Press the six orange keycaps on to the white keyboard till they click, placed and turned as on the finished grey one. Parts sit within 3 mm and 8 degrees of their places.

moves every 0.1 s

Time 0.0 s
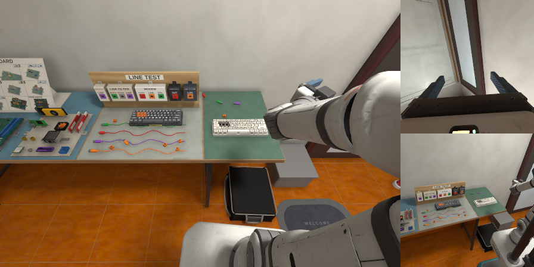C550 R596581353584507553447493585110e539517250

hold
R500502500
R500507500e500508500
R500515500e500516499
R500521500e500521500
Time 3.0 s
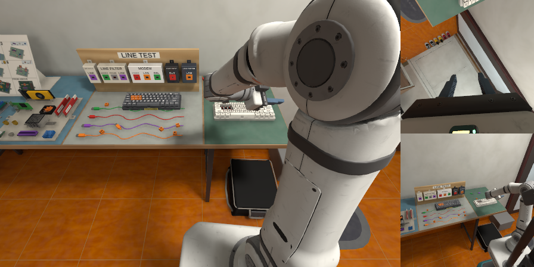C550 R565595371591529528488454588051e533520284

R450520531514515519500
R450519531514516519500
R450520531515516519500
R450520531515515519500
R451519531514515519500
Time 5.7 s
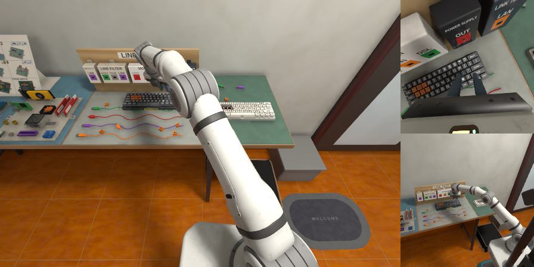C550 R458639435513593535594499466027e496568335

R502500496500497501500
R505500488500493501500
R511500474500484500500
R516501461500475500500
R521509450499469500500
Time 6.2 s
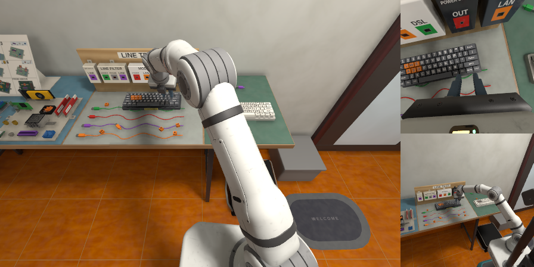C550 R463639422502593537600500494027e502552326

R523519444499466500500
R521526447499468499500
R519526454499472499500
R513520469499481499500
R507511484499490500500
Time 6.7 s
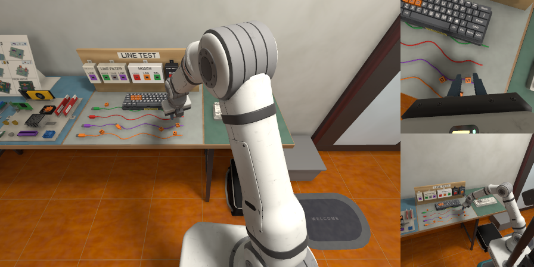C550 R472651399485593533591500541027e513537314

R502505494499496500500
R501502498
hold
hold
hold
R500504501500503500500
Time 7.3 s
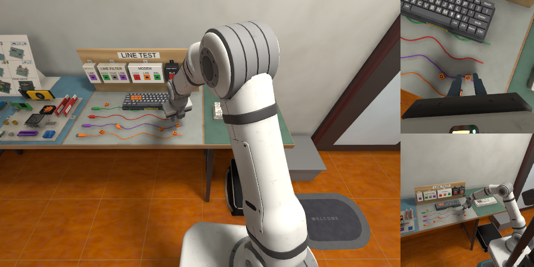C550 R473651398484593532590500543027e513537314

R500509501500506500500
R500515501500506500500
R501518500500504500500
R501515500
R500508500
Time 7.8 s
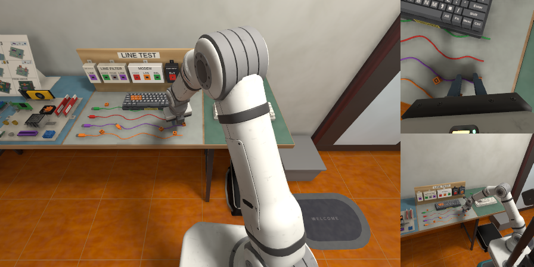C550 R473658399487593533593500536027e511540317

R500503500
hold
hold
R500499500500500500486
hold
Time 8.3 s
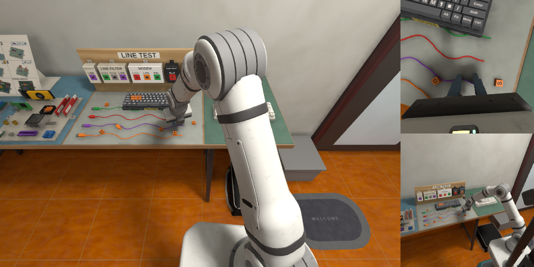C550 R473660399487593534593500536027e511541318

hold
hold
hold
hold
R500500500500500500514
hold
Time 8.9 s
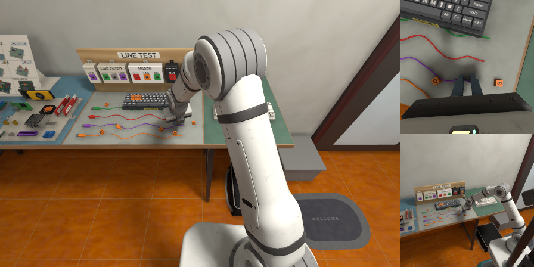C550 R473660399487593534593500536020e511540318

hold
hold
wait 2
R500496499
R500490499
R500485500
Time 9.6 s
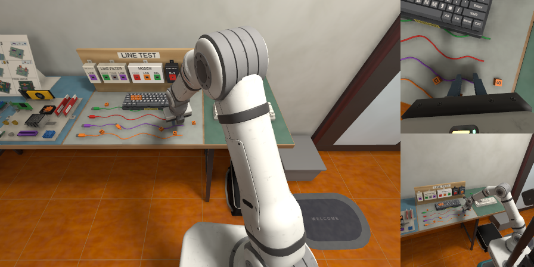C550 R473658399487593534593500536027e511540317

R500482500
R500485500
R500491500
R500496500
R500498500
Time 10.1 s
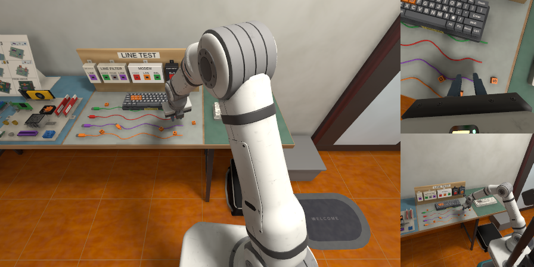C550 R473651399487593534593500536027e513537314

hold
hold
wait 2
R504500501500502500500
R510500502500503500500
R523499505500506500500
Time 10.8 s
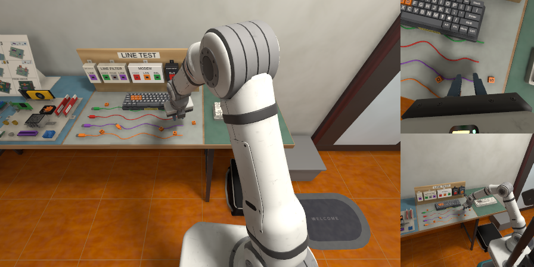C550 R476651399488593534594500533027e514537314

R534499507499509500500
R536500508499510500500
R532500507500509499500
R521500505500506499500
R511500502500503500500
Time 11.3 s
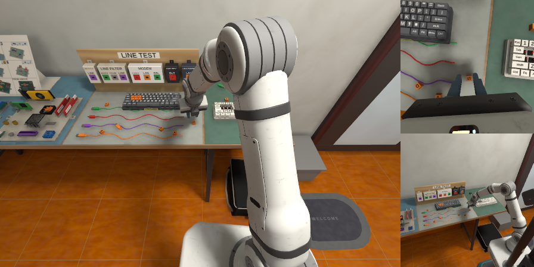C550 R491651403493594534598500519027e519536315

R504500501
hold
hold
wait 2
R500504500
R500509500500499500500
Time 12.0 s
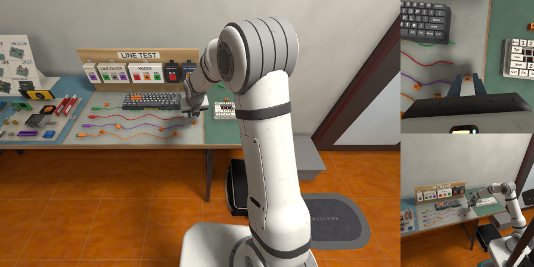C550 R492652403494594535598500518027e520536315

R500515500
R500518500
R500515500
R500508500
R500503500
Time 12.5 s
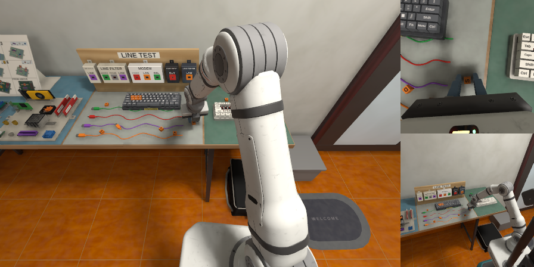C550 R492659403493594534598500519027e519539319

hold
hold
R500499500500500500486
hold
hold
hold
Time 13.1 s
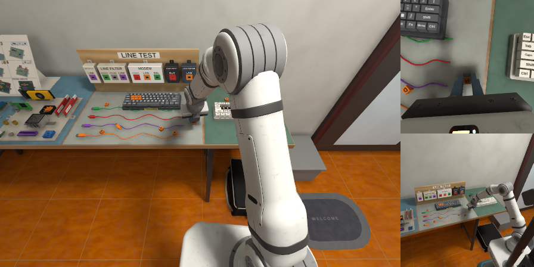C550 R492659403493594534598500519016e519539319

hold
hold
hold
R500500499500500500497
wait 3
R500495500
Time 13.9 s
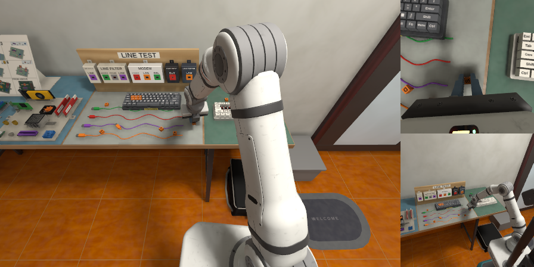C550 R492659403493594534598500519015e519539319

R501488501500502500500
R506478503501507500500
R513472505500513500500
R521472508500522500500
R527477510500530500500
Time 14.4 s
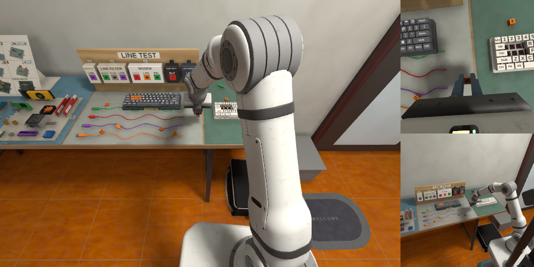C550 R499647406502593535600500493015e521535315

R529485512500533500500
R530493512500534500500
R530499512500534500500
R530500512500534500500
R530500511500534500500
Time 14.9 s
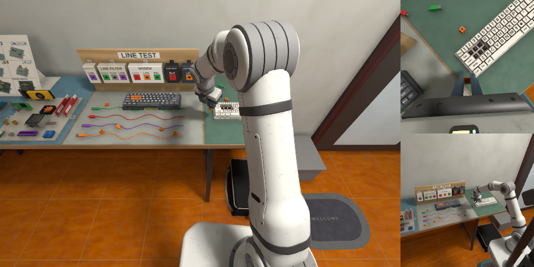C550 R515644412523594527576500435015e523538319

R529500510500534500500
R529500510500534500500
R529500510500533500500
R528502510500533500500
R525504509500531499500
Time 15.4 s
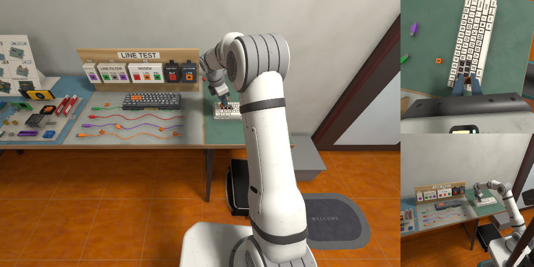C550 R531645418534594508522500403015e526547329

R520508507500525499500
R515511505501518500500
R509509503501510500500
R503505502500504500500
R500501500
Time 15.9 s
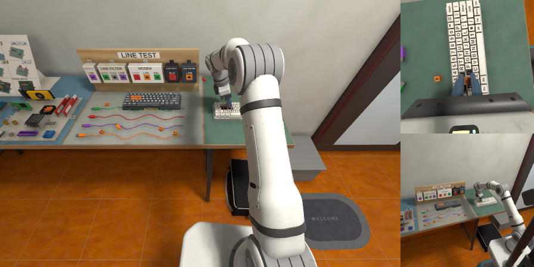C550 R536649420535594500499500400015e528553336

hold
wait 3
R500500499
R499502498
R499505497500499500500
R499507497
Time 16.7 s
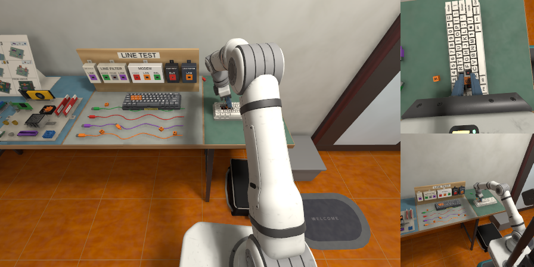C550 R536650419536593500500500400015e528553336

R499507499
R499506500
R500504500
R500502500
R500501500
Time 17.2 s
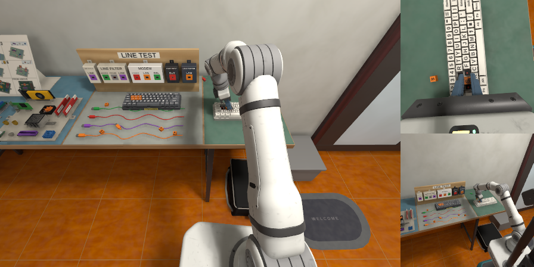C550 R536653419536593500500500400015e528554337

hold
hold
R500500499500500500505
hold
R500499500
hold
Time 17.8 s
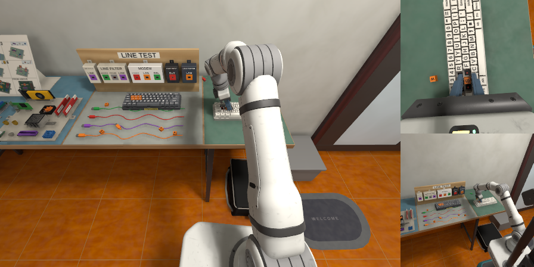C550 R536653419536593500500500400020e528554337

hold
R500498500
R500496500
hold
hold
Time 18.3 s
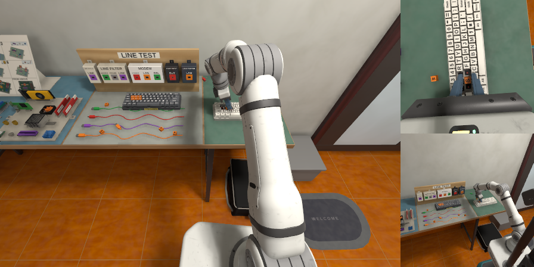C550 R536652419535593500500500400020e528554336

hold
R500500500500500500480
hold
hold
hold
hold
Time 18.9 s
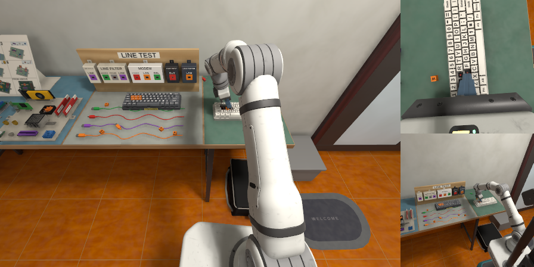C550 R536652419535593500500500400000e528554336

hold
R499499499
R498499499
R498500500
R499502500
R500504500
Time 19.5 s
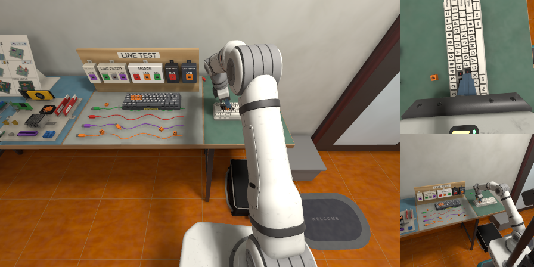C550 R535652419535593500500500400000e527554336

R500506500
R500508500
R501509500
R502511500
R502512500
